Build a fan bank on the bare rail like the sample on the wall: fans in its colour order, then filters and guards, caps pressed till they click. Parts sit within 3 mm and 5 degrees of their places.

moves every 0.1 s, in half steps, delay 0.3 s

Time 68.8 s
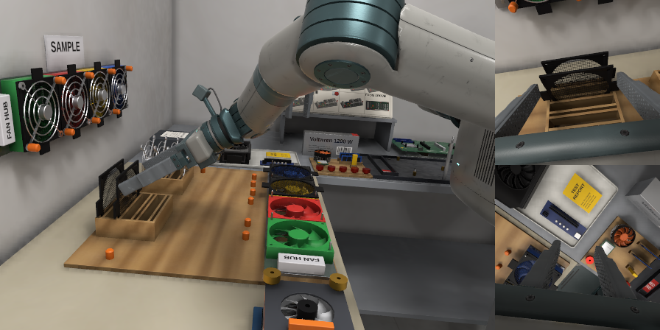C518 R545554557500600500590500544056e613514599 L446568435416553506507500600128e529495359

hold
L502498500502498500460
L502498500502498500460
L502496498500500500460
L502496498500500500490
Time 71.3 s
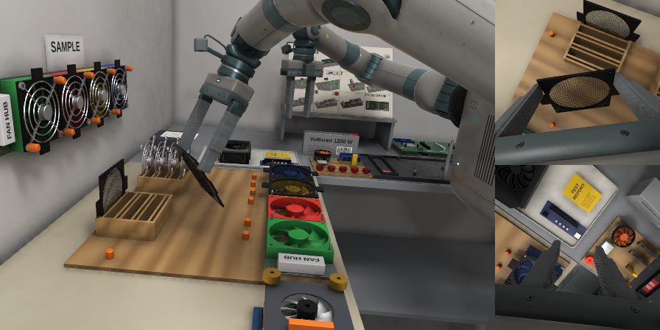C518 R545554557500600500590500544056e613515598 L483558433471594481445499583119e534479368

L608530506539446461500e495536429
L606532508541448465500
L604534510545448467500
L603536512546448472500
L599538512548446474500
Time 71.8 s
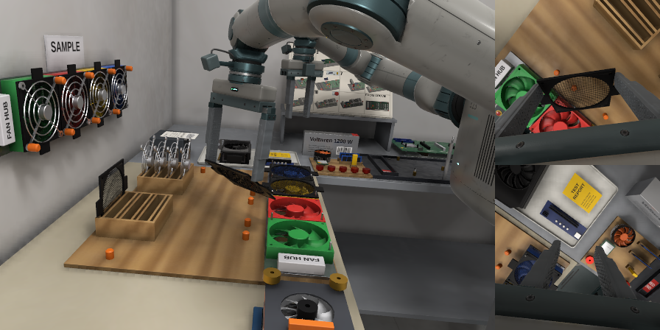C518 R545554557500600500590500544056e613515598 L501563435497600497421500562119e533485357

L599538514550446478500
L595536513552448480500
L591534513551450484500e535558384
L583534513549454488500
L567536509539464491500
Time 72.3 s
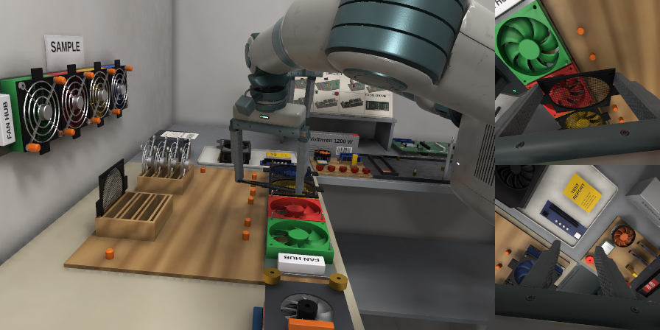C518 R545554557500600500590500544056e613515599 L522571438509594533404499527119e535495336

L550538506529474494500
L530530504
hold
hold
hold
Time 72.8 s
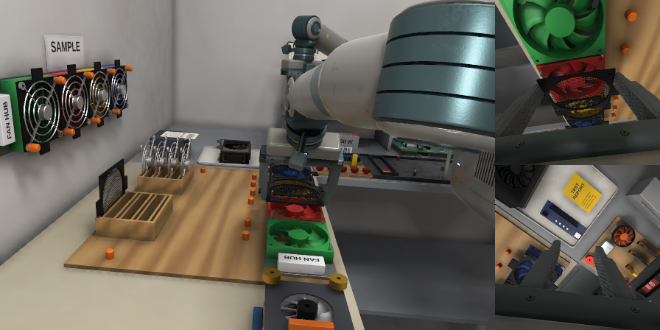C518 R545554557500600500590500544056e613515599 L532577439504585553400500507119e541504321

hold
L502504498
L502510498
L502516498
L502520498
L502520498
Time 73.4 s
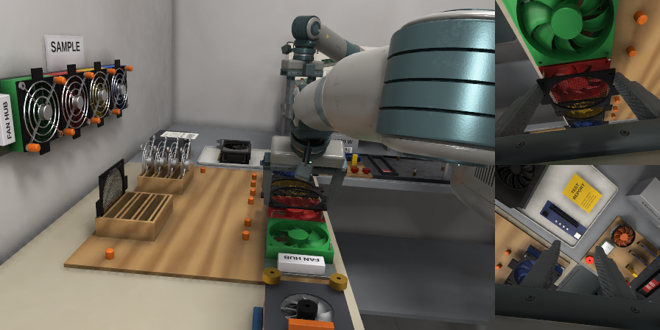C518 R545554557500600500590500544056e613515598 L533579440504584554400501506119e541505321

L502520498
hold
L500508498
hold
hold
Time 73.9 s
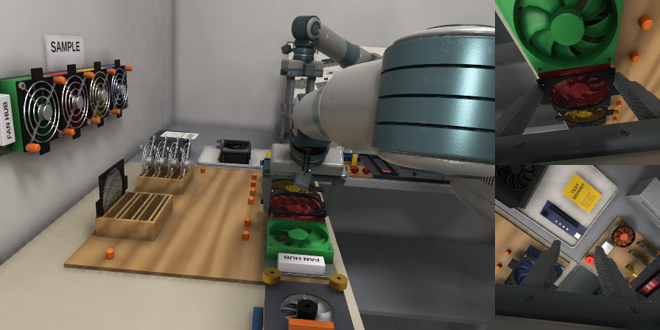C518 R545554557500600500590500544056e613515598 L533583440504584554400501507119e540507321

hold
L502498498500500502510
hold
hold
L502498498500500500500
L502494498
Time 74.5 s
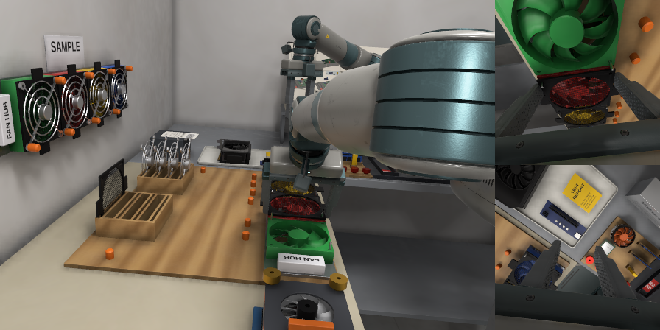C518 R545554557500600500590500544056e613515598 L533583440504584554400500507128e540508321

L500472498
L496448498498502500500
L478434494486514503500e496450522
L459436491474526504500e484442553
L437448487461538507500e471438584
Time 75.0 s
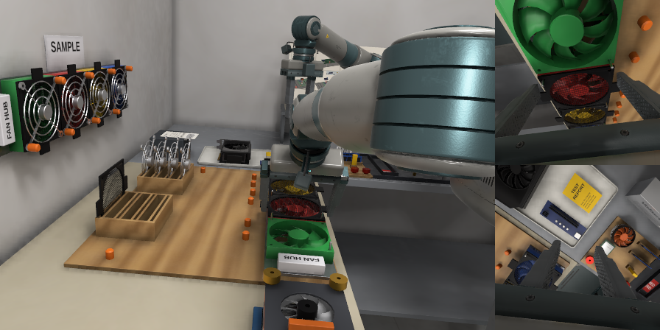C518 R545554557500600500590500544056e613515598 L532580440504584553400500507128e540506321

L423462486455546509500
L413468485451552514500
L409472483450554518500
L407472483450554522500
L403474482452552526500
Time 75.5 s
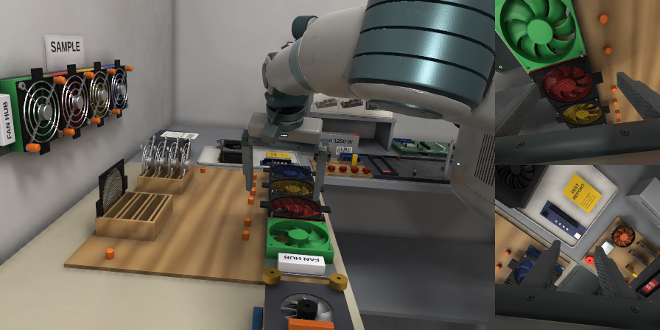C518 R545554557500600500590500544056e613515599 L519570437510595528406500533128e536496335

L399474482453552530500e487456613
L397476484455552533500e492460606
L395480484457552537500e497464594
L393482488461552539500
L391488487463552543500
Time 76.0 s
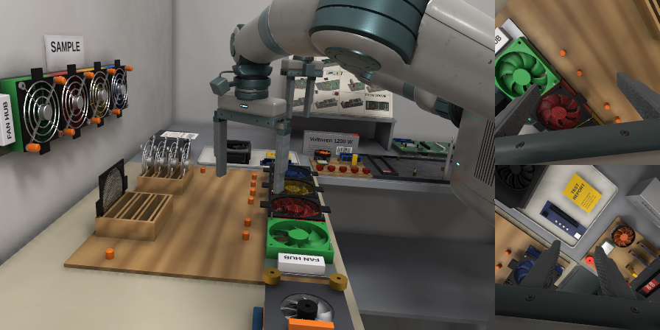C518 R545554557500600500590500544056e613515598 L500566435497600496423500564128e532487356

L390492491466552546500
L390498493468554548500
L390500495472554548500
L390502497476554550500
L390504499480554553500
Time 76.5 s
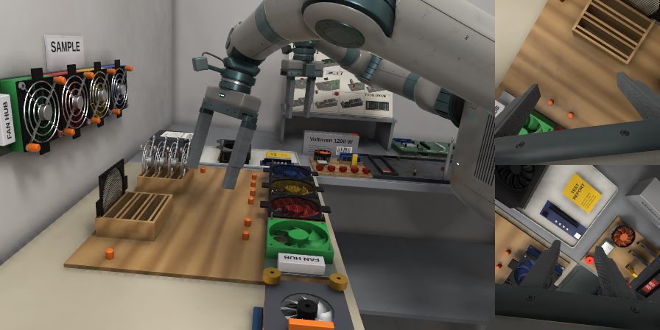C518 R545554557500600500590500544056e613515598 L481564433470593481447500584128e532483368

L391504504486554553500e497510488
L393502506488554553500e494520477
L399502508492552552500e492528469
L407502509496550550500e489538461
L425502508499542542500e489542463
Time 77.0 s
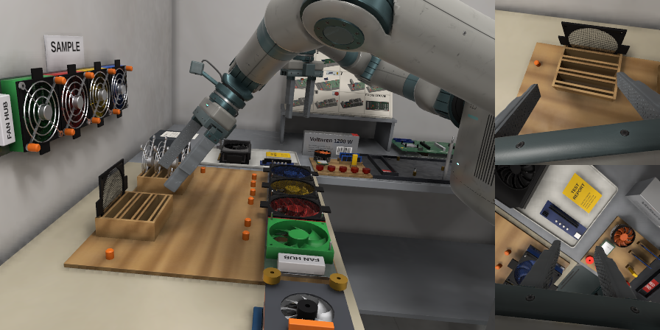C518 R545554557500600500590500544056e613515598 L458565434432572488482500598128e532484368

L445500506501532532500e491538467
L470500504500520520500
L486500501
hold
L500498500502502502500
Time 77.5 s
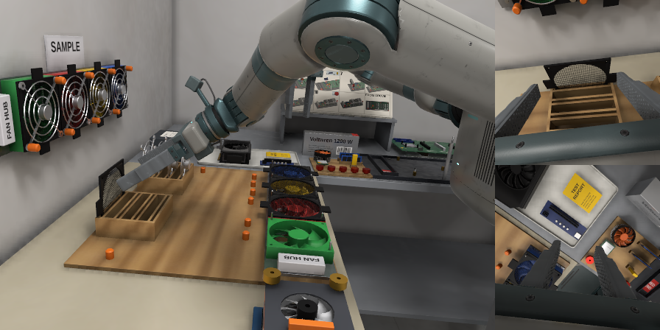C518 R545554557500600500590500544056e613515599 L446566435417555504504500600128e530490361

hold
hold
L484506499
L468512500
L456518501
